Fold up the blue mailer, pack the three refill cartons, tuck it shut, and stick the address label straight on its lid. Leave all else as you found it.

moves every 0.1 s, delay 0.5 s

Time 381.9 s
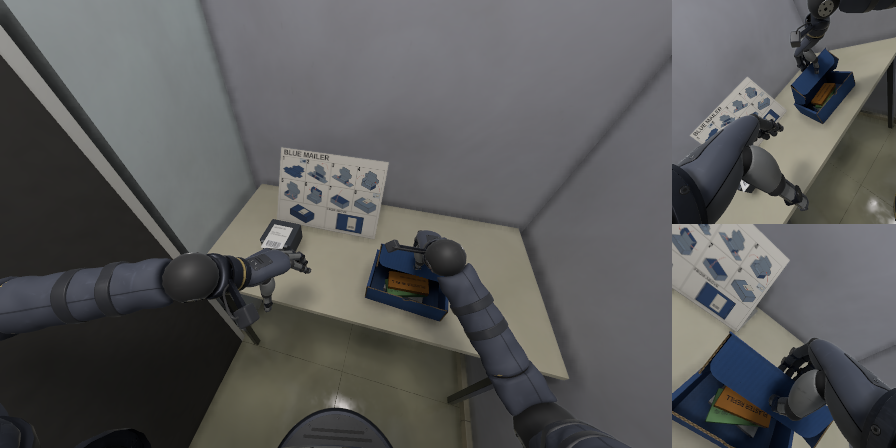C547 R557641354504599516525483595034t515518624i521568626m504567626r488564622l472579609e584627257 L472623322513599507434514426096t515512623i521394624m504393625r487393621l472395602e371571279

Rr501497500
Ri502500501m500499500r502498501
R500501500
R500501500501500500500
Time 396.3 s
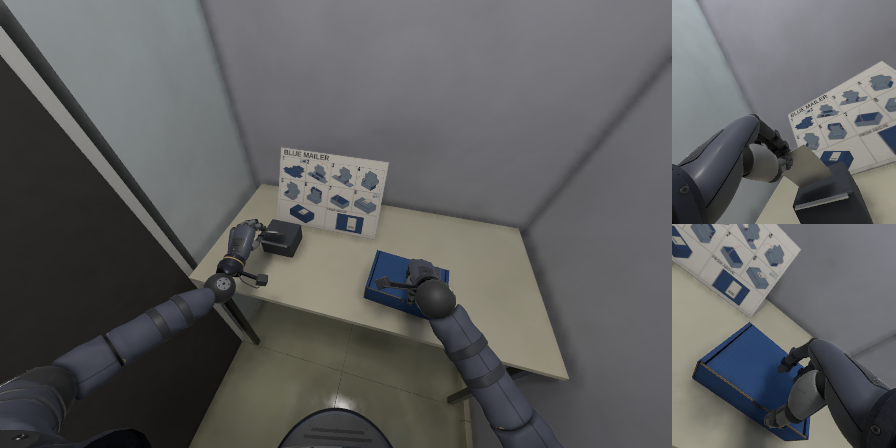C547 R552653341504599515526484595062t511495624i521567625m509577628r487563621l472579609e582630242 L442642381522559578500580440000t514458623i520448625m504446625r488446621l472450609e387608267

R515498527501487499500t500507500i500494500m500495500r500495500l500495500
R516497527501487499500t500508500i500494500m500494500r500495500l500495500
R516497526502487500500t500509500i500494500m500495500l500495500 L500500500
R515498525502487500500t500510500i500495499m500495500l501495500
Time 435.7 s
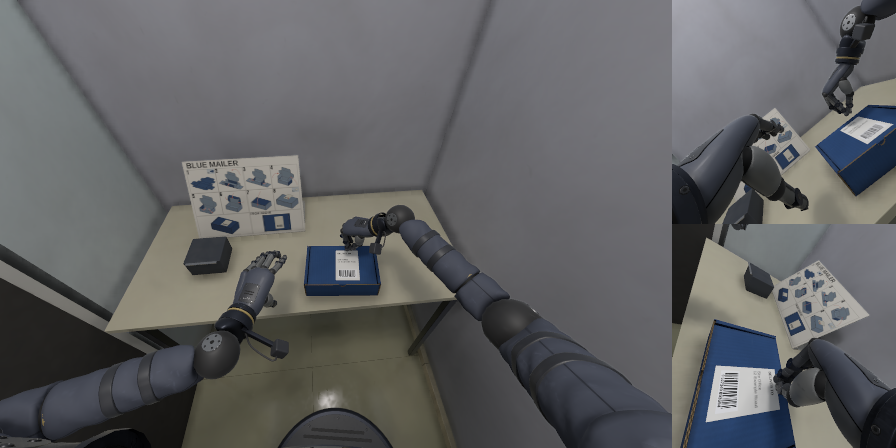C547 R510654374488599506413486548000t513541623i522549625m504550626r487551622l472553609e577607294 L462635334513578561484562423096t515512623i521396625m504394625r488393622l472397603e378602254

R522488486501508500500l501507497
R521488486500508500500t501500500l500507497
R521489486500508501500i500504499l499506497
R521490485500508501500
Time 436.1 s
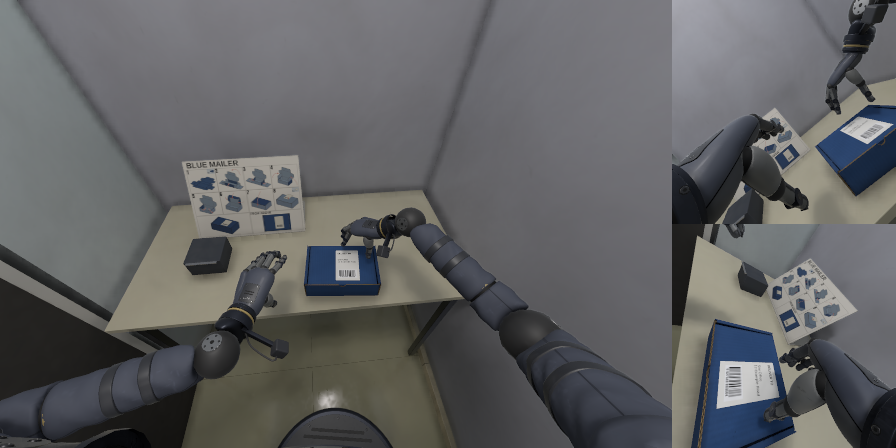C547 R516650371487599508417485554086t514495625i523593628m503599627r486598624l470594608e585609288 L462635334513578561484562423096t515512623i521396625m504394625r488393622l472397603e378602254

R520491483501509501500l500502499
R519492481501510501500
R519493481501510500500
R519493481500510500500
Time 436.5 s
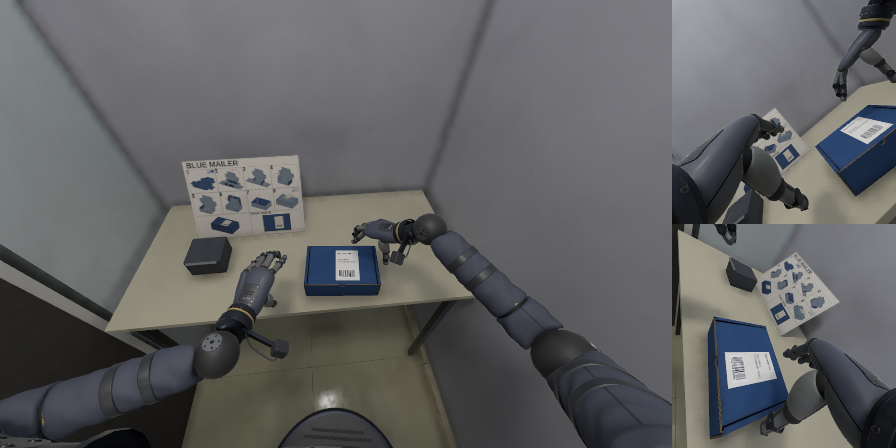C547 R526645364488599511425483564096t514487623i521601626m504606625r487607622l472602604e595610280 L462635334513578561484562423096t515512623i521396625m504394625r488393622l472397603e378602254

R519493481500511501500
R519493481501511501500
R519494480501510500500
R518494481500509500500
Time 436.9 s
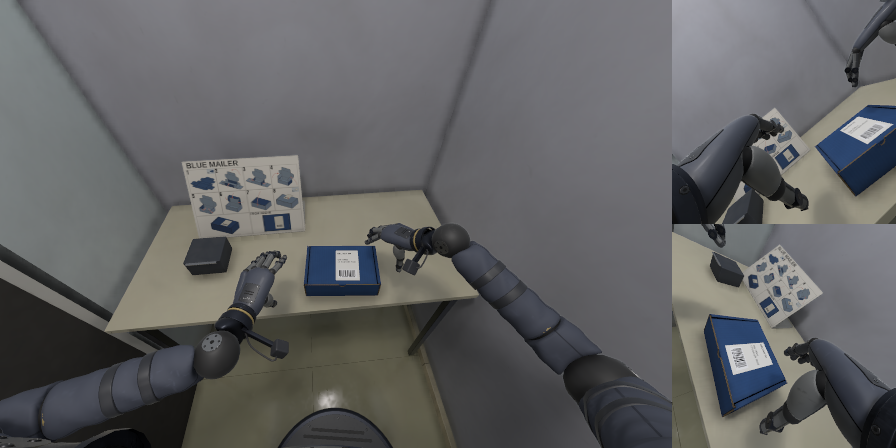C547 R534641357488598514435481573096t515488623i522605624m504606625r487607622l472604602e603610270 L462635334513579561484562423096t515512623i521396625m504394625r488393622l472397603e378602254

R514495485500508500500
R509496490500506500500
R504498496
hold
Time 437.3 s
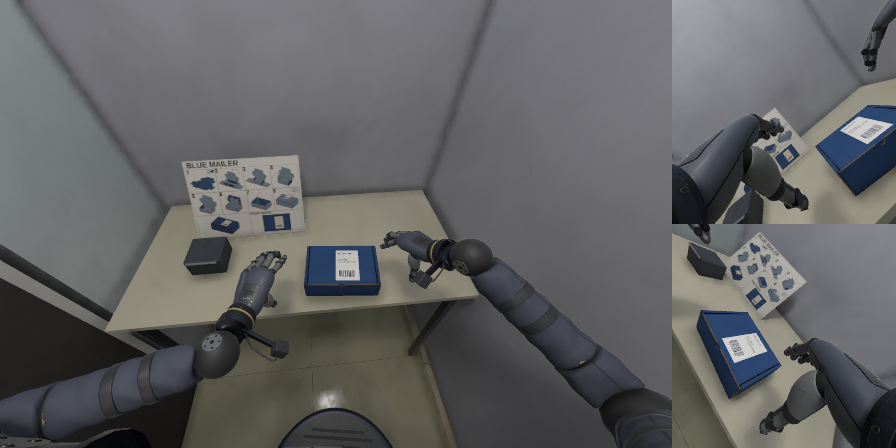C547 R543637349489598517448480583096t515488623i522605624m504606625r487607622l472604602e610610259 L462635334513578561484562423096t515512623i521396625m504394625r488393622l472397603e378602254

hold
hold
hold
hold
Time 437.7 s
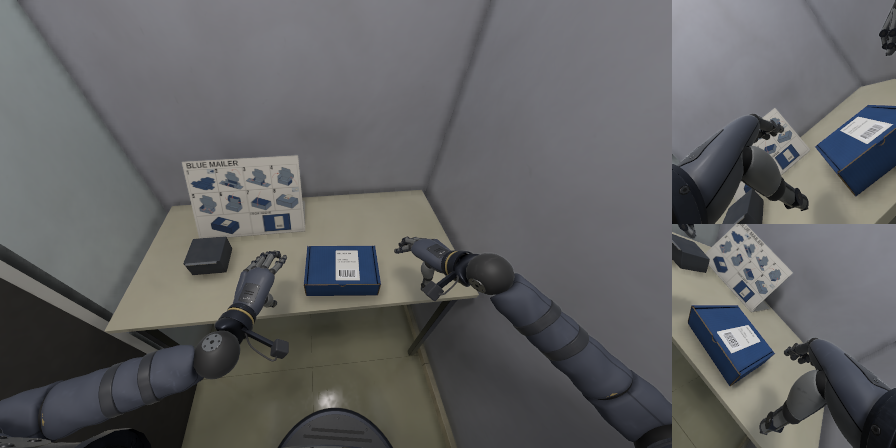C547 R549635342491598519458479588096t515488623i522605624m504606625r487607622l472604602e614609251 L462635334513578561484562423096t515512623i521396625m504394625r488393622l472397603e378602254

hold
hold
hold
hold
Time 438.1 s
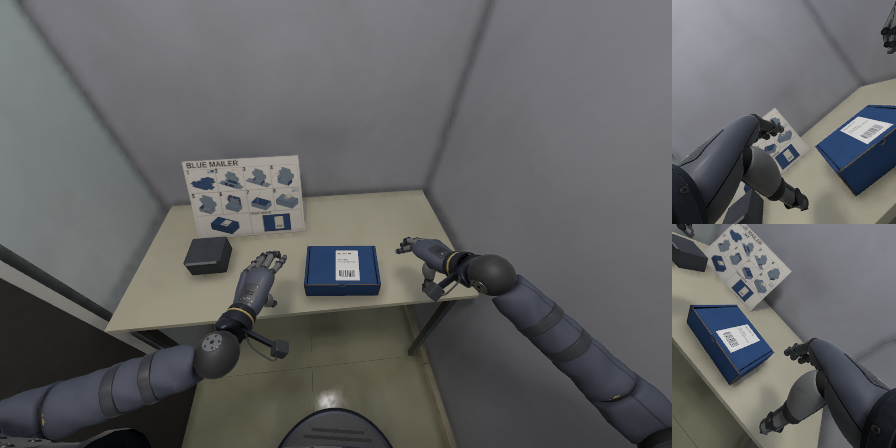C547 R549635342491598519459479589096t515488623i522605624m504606625r487607622l472604602e614609250 L462635334513578561484562423096t515512623i521396625m504394625r488393622l472397603e378602254

hold
hold
hold
hold
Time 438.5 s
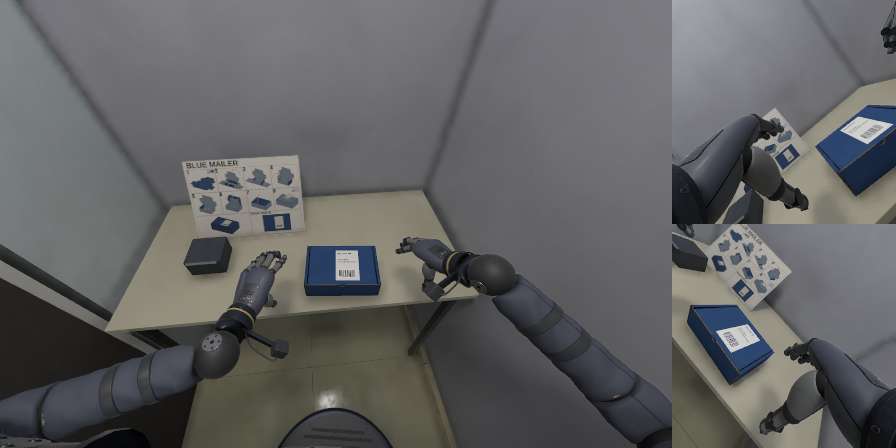C547 R549635342491598519459479589096t515488623i522605624m504606625r487607622l472604602e614609251 L462635334513578561484562423096t515512623i521396625m504394625r488393622l472397603e378602254

hold
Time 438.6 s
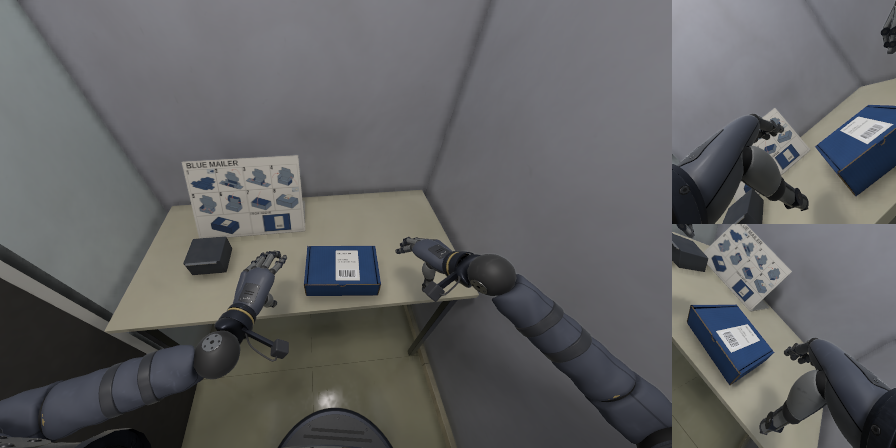C547 R549635342491598519459479589096t515488623i522605624m504606625r487607622l472604602e614609251 L462635334513578561484562423096t515512623i521396625m504394625r488393622l472397603e378602254

hold
hold
hold
hold
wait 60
done
